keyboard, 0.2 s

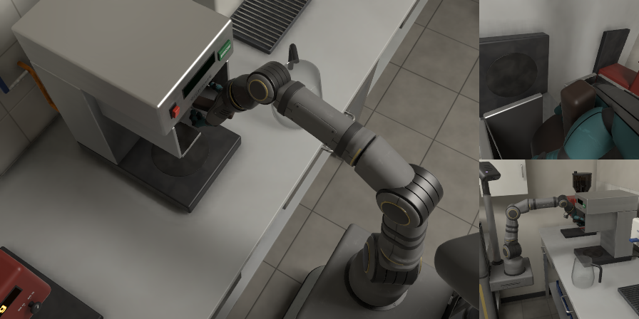R -93 945 641, -45 48 75, -50 56 -66, 56, tips 13 5 104, 18 74 105, 3 73 106. Camera 1238, -2 88 47, 100 2 0

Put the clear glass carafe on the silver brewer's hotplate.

> z5
